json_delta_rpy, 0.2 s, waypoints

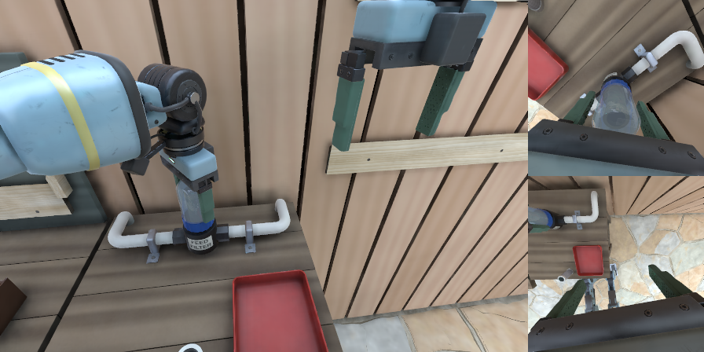R 440 -247 1063, 0 0 -100, 0 -100 0, 110. L 612 -20 872, 0 0 -100, 91 41 0, 72. Base. Camera 239 -28 1183, 77 -26 -58, -32 -95 0

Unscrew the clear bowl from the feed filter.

{"left": {"position": {"x": -0.1, "y": -0.1, "z": 0.0}, "rotation": {"roll": 0.0, "pitch": 0.0, "yaw": -26.8}}, "base": {"forward": 0.1, "left": 0.1, "turn_left": 0.0}}
